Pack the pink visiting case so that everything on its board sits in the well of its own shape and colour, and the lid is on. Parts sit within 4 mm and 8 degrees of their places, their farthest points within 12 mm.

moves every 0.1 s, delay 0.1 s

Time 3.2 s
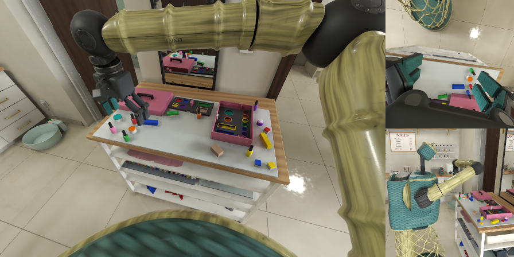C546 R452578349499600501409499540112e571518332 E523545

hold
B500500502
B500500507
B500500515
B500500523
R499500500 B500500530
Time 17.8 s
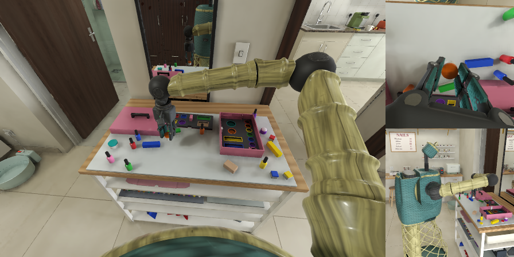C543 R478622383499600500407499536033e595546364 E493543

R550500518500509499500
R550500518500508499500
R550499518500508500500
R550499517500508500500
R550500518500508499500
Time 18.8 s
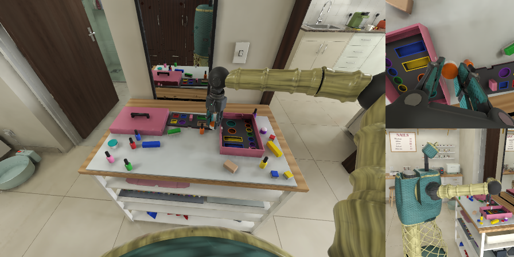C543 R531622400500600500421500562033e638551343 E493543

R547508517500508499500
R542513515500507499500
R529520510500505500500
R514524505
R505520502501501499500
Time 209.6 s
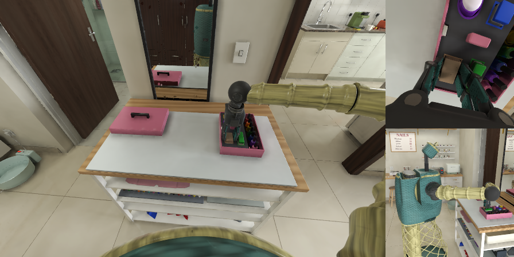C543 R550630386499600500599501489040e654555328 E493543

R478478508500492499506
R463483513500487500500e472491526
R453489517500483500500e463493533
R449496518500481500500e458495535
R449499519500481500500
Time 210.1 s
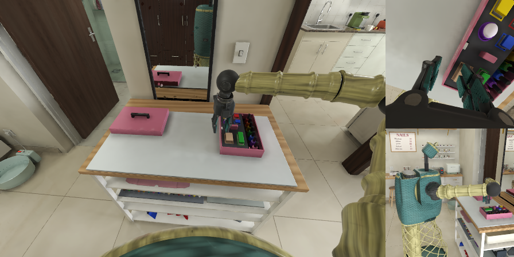C543 R536621391500600500600500507046e642550339 E493543

R449500519500481501500
R449500518500481501500
R449500518501481500500e454502527
R449500519501481500500
R449500519500482501500
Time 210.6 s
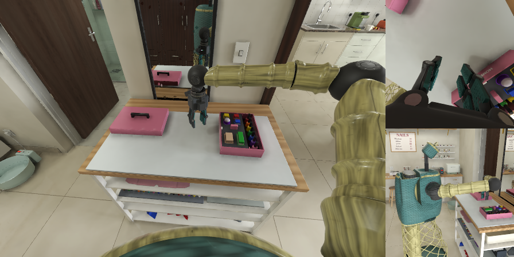C543 R508620402501600499591500542046e617548356 E493543

R449500518500482501500
R449500518501481501500
R449500519501481501500
R449500519501481501500e450508514
R449500519501481500500e449509512
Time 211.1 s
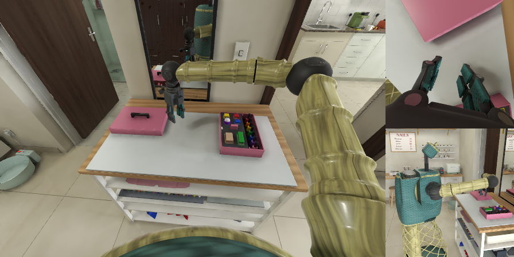C543 R481620412500600499571501571046e590550367 E493543

R449500519501481500500
R449500519501481501500
R450501519501481501500
R450500520501481501500
R450499519501482501500
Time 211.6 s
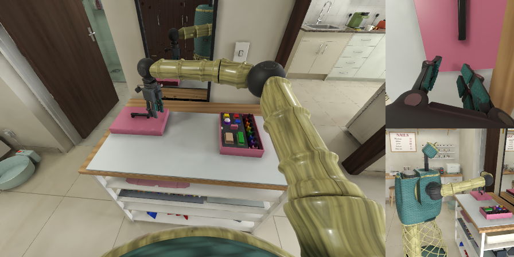C543 R453621423500600499541501591046e561554372 E493543

R453500517501483500500
R460502515501485500500
R469504513501488501500
R481505509502493501500
R491506505502496500500
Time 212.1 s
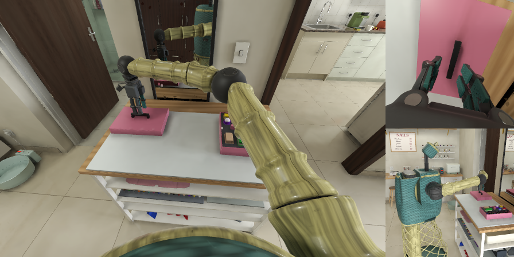C543 R430621432500600499512501599046e532559370 E493543

R497504502
hold
R501500501
hold
hold
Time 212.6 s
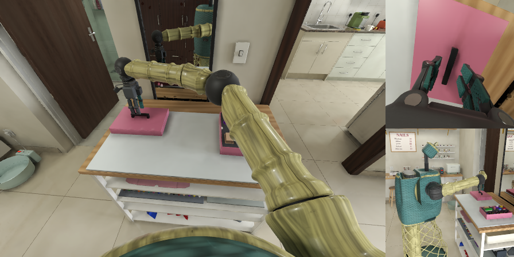C543 R427623433500600500509500600046e529560370 E493543

hold
hold
R501500500
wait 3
R501503500
R502508500500499500500
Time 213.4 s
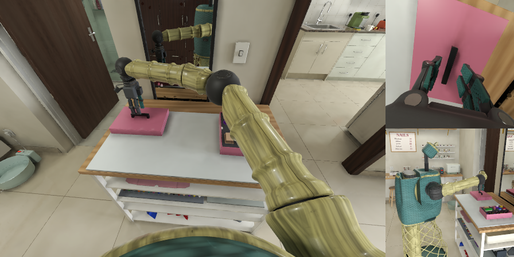C543 R428623433500600500509500600046e529560370 E493543

R502514500
R501517500
R500516499
R499512499
R499508499
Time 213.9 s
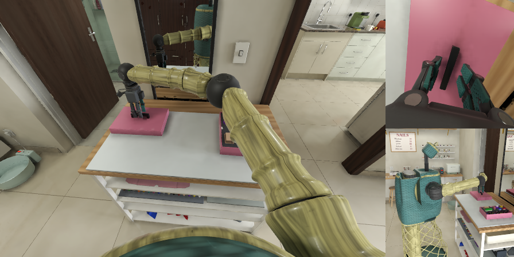C543 R429630433500600500508500600046e530564370 E493543

R500505500
R500502500
hold
R500499500500500500462
hold
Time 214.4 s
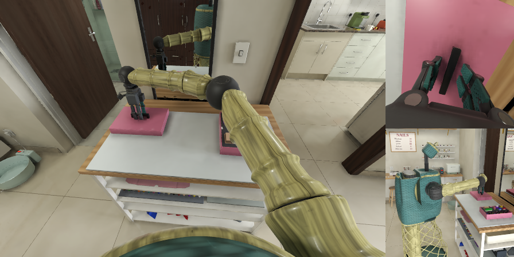C543 R428633433500600500508500600046e530565370 E493543

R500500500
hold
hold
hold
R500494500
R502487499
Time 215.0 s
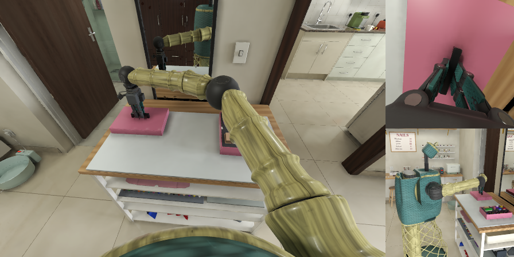C543 R428633433500600500508500600015e530565370 E493543

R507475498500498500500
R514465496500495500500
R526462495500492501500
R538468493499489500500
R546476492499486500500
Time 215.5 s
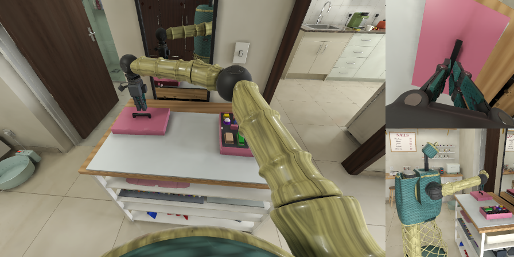C543 R437618431500600501499499600006e538557371 E493543

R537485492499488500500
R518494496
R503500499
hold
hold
